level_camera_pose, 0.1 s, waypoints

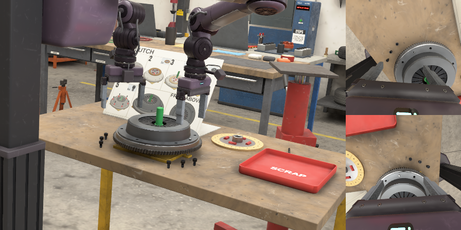R 87 364 1440, 0 100 0, -57 0 -82, 110. L -129 365 1535, 0 100 -1, 91 0 42, 110. Base. Camera 1296, 2 24 97, 100 -9 0
R522591610500600500443500418110 L468591634500600499591500542110 B500500500

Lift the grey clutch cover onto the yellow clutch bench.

R520592614501600500446501416110 L472591638500600500574500567110
